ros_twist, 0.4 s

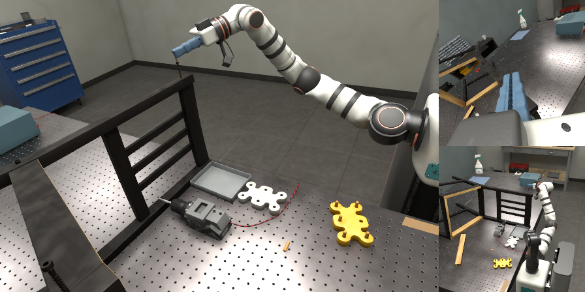R 255 -710 400, 78 -56 -28, -61 -78 -14, 3. Camera 876 -182 627, -68 -47 -56, -51 86 -10

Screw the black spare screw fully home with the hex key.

twist: {linear: {x: -0.006, y: -0.001, z: -0.002}, angular: {x: -0.12, y: -0.24, z: 0.42}}
gripper: {position: 0.000}
